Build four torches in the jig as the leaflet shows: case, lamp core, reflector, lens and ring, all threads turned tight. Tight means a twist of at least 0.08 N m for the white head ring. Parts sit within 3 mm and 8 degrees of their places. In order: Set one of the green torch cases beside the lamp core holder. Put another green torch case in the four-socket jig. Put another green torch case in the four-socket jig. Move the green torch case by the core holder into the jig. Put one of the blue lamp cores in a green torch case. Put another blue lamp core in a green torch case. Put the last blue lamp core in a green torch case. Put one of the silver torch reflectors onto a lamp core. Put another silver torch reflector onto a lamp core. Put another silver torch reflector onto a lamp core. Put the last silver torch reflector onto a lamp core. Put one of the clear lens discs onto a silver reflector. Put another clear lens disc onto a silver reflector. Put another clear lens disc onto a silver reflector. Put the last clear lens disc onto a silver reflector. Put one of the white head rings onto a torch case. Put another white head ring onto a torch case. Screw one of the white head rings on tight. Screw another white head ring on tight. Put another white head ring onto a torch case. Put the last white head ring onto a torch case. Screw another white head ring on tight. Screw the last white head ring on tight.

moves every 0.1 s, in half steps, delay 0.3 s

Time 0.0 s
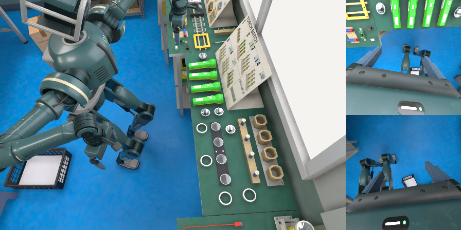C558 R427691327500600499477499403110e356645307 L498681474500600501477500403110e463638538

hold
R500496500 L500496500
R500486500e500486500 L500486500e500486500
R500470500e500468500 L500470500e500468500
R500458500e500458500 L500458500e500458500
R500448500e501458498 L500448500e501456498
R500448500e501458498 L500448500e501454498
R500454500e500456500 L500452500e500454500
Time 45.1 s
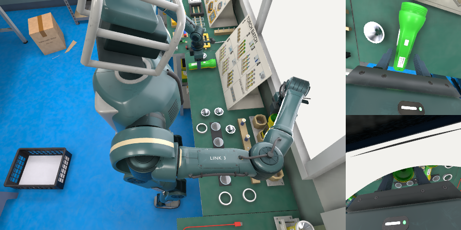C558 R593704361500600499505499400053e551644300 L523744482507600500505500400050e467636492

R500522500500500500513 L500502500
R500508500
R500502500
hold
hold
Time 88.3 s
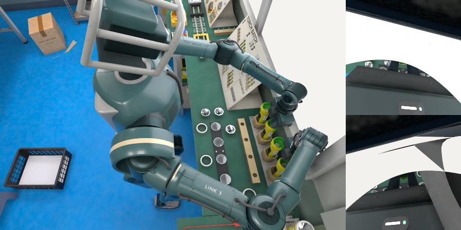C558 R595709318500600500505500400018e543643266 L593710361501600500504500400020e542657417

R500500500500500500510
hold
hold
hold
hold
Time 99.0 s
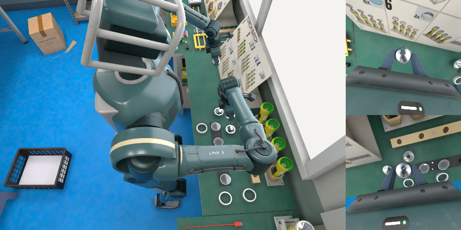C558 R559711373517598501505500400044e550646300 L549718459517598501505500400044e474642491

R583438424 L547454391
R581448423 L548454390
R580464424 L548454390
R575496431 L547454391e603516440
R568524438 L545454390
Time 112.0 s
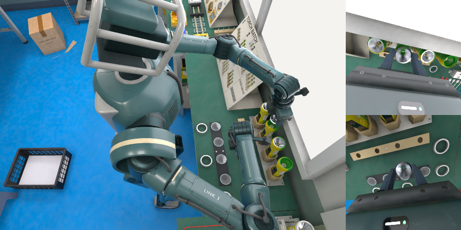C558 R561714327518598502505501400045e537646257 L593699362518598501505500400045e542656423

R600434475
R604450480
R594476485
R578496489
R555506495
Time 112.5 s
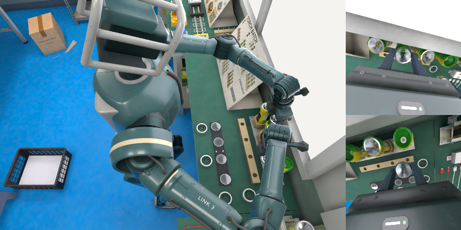C558 R582698319517599502505501400045e536637254 L593699362518598501505500400045e542656423

R533510499
hold
hold
R500500500
hold
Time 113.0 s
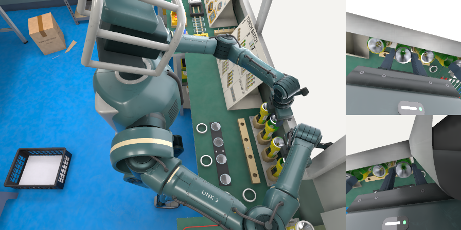C558 R595699318517598501505500400045e539638259 L593699362518598501505500400045e542656423

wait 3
R500510500 L501508498
R500518500 L502518497
R500528500 L502530497
R500532500 L500534497
R500528500 L498530499
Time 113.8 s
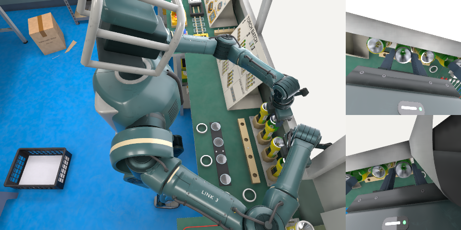C558 R595701318517598501505501400045e540639259 L593701361518598501505500400045e542657423

R500518500 L500518500
R500508500 L500508500
R500506500500500500510 L500506500500500500506
R500506500500500500506
hold
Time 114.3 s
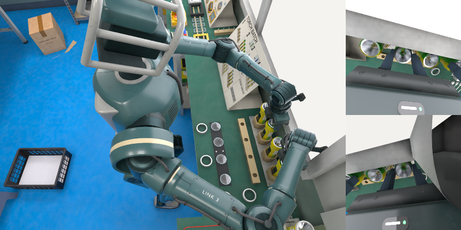C558 R595706318518598501505500400045e540641259 L593707361518598501505500400045e541660422

hold
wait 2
R493498500500500503500 L494496501499500502500e501492508
R481490499500500503509 L483490500499500502509
R455486495499500504500 L454486499498500503500
R424492493500500507500 L423492495498500506500
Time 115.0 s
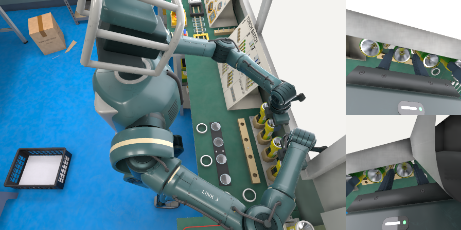C558 R595706318517599501505500400051e540641259 L593707361518598501505500400051e541659423

R405518492501500508500 L406518495499500509500
R399546490500500510500 L399546495500500510500
R402568490499500512500 L401568494502500511500
R405580489499500512500e478526480 L406580495500500510500e472548515
R408586489499500509500 L407586493499500512500e469550513
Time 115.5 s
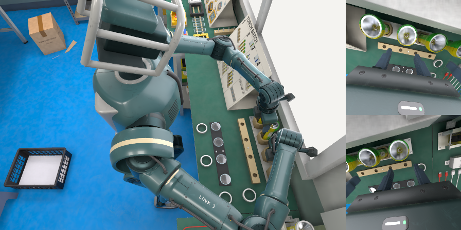C558 R578707316512599501505501400060e534642251 L575708360513599500505499400060e538665429

R409584490499500509500 L409584495499500512500e467550509
R415578492500500510500 L414580494500500510500e469548505
R427566493500500510500 L425570496500500507500e471540504
R447548495 L446548497498500506500
R469528495 L468526497499500504500
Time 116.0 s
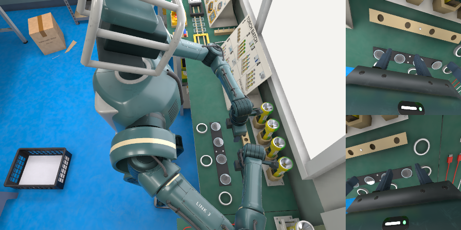C558 R551731314503600500505500400060e528651247 L548731359503600500505500400060e530678432

R487512498 L487514498
hold
R500500500499500502500
hold
hold
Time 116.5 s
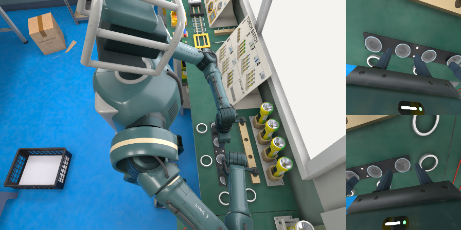C558 R543738313500600500505500400060e526654246 L540739358500600500505500400060e526683432

R500500500
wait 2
R500508503 L499508502
R500516503 L498516503
R500524503501500498500 L498524503
R500528503 L499526502501500498500
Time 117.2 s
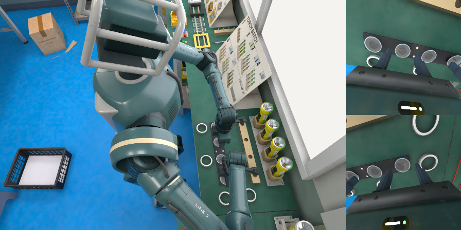C558 R543739313500600500505500400060e527655247 L540739358500600500505500400060e526683432

R500522500 L498522499
R500514500 L500514500
L500506500
R500502500
R500500500500500500483 L500500500500500500483
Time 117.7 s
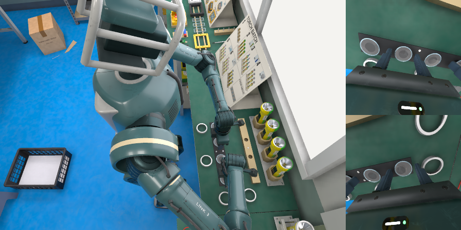C558 R543744314500600500505500400060e527658248 L539745359500600500505500400060e525685432

hold
hold
hold
hold
R500500500500500500497
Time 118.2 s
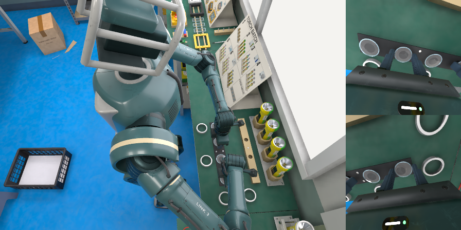C558 R543745314500600500505500400045e527658248 L539745359500600500505500400046e525685432

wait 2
R500488500 L500488500
R504474501 L503474500
R517452500 L516452501
R532436503 L535436502
R554424506 L557424503e533458499
R571420506 L571420503e538450495
R580418507 L580416505
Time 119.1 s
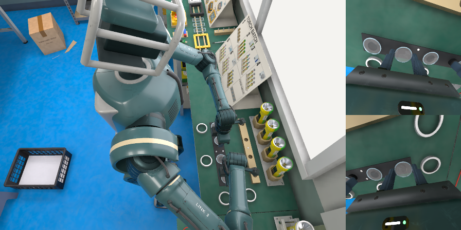C558 R545737314500600500505500400045e527653247 L542738359500600500505500400046e527681432

R583416507 L583416504499500502500
R585416508 L584416505
R585420508 L584420505
R586432509 L587432505
R589448509 L591450505
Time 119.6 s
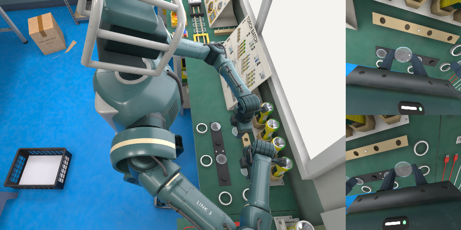C558 R567713316500600500505500400045e533643251 L564713360500600500505500400046e537668429

R590478507e533486550 L591478505
R584500505 L584500505
R561510504 L561510504
R535510502 L536510501
R516506501 L516504501
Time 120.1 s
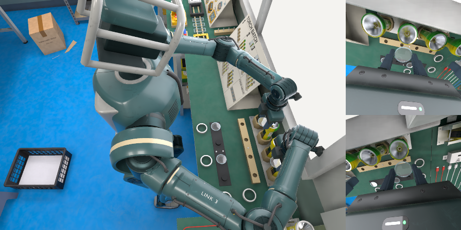C558 R591702317499600501505501400045e541638262 L588703361499600500505500400046e542656420

hold
hold
L500502500
hold
hold
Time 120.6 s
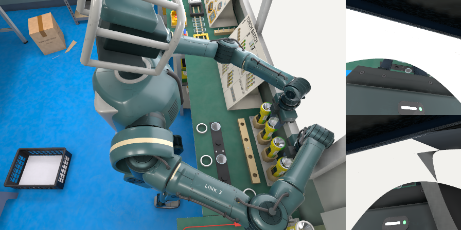C558 R596703318500600501505501400045e543639265 L593703362500600500505500400046e542655417

hold
R497508500 L498508499
R496516502 L500516497
R497518500 L501518498
R500514500 L501514498
R500508500 L500508500
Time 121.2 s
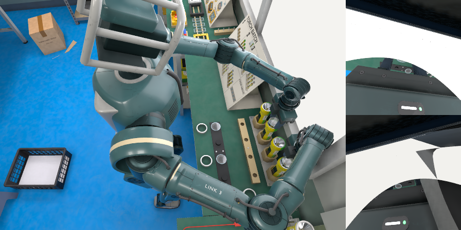C558 R595704318500600500505500400045e543640265 L593705361500600500505500400046e542656417

R499502502500500500506 L500504500500500500506
L500502500
R500502500
hold
hold
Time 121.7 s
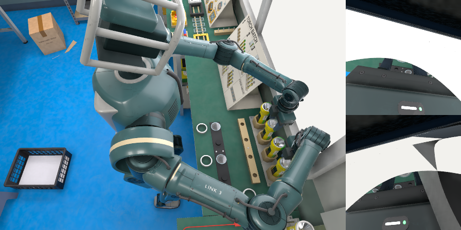C558 R595706318500600500505500400050e543641265 L593707361500600500505500400052e542657416

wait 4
R503500500
hold
hold
hold
R494492501 L496494502
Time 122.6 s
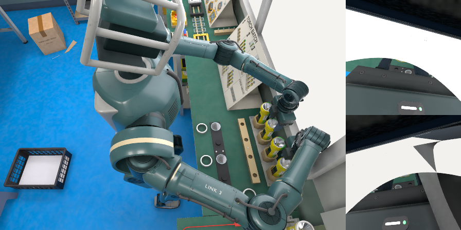C558 R595707318500600500505500400051e543641265 L593707361500600500505500400052e542657416

R487484505500500500508 L487486505498500499508
R462480512 L464482514
R436482521 L438484522e491512562
R413492527 L413492530
R399506532 L400504535
R399526532e492504487 L401528533
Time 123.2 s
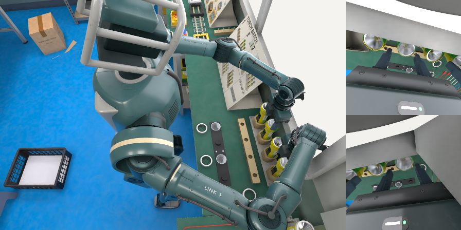C558 R587703321500600500505500400059e541639262 L585704364501600499505499400060e541659424

R406548529 L409550532
R416568526 L417570528
R422582524 L423582527
R424586525 L426586526
R426586526 L427586524e456536535
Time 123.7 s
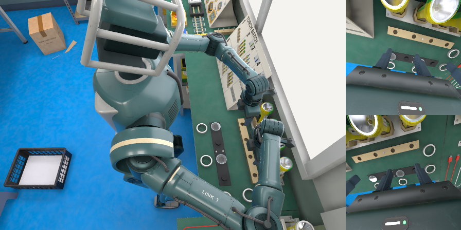C558 R562712329501600500505500400059e539643259 L560713372501600499505499400060e532669442

R432578523 L432580521
R441568518 L443568519
R459546513 L459546513
R475526507 L475528507
R490512503 L490512503
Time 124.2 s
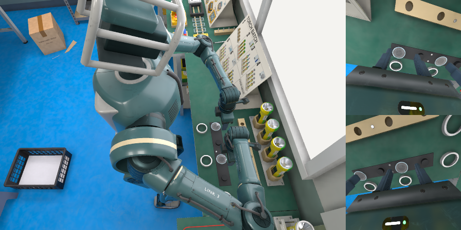C558 R544734335500600500505500400059e539656264 L542735379500600499505499400060e520679451

hold
hold
hold
hold
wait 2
R502508501 L499508502503502500500
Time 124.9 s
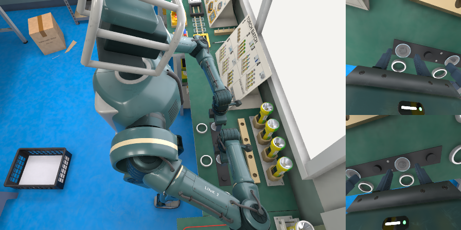C558 R541738336500600500505500400059e539659265 L539739380500600499505499400060e518680452

R503518502 L499518502
R502526504 L499526502
R502530504 L500526500
R502524501 L498522499
R500514500 L498514499
R500506500500498500500 L500506500
hold
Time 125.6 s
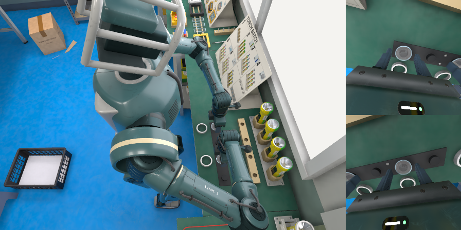C558 R542743337500600500505500400059e539662267 L539744380500600500504500400060e517682451

hold
R500500500500500500483 L500500500500500500483
hold
hold
hold
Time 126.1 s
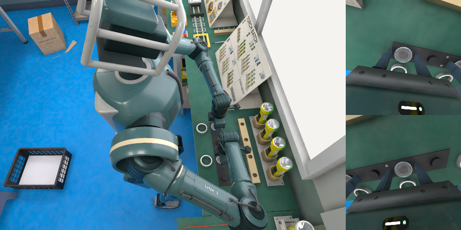C558 R542745337500600500506500400059e539662267 L538745380500600500504500400060e517683451

hold
hold
R500488500 L500488500
R504472501 L503474502
R517452500 L516452501
R532436500 L533436501
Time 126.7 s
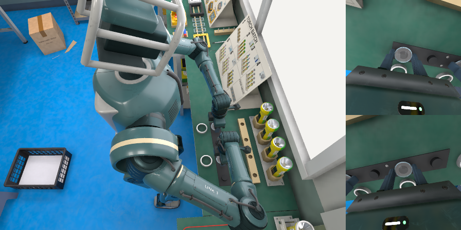C558 R541745337500600500506500400045e539662267 L538745380500600500504500400046e517682451

R555426502 L555424502e538458495
R573420504 L573418504e542452493
R583416504 L583416504
R583416504500502500500 L583416504
R583416504 L583416504500498500500
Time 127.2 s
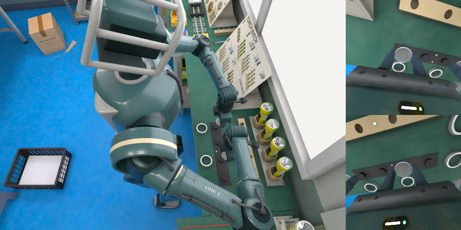C558 R553726337500600500506500400045e541652266 L550727381500600500504500400046e524674451

R584420505 L584418505
R589432506 L587432505
R591450505498500499500 L591450505
R591478503 L591478505500500500500
R585500504 L584500505
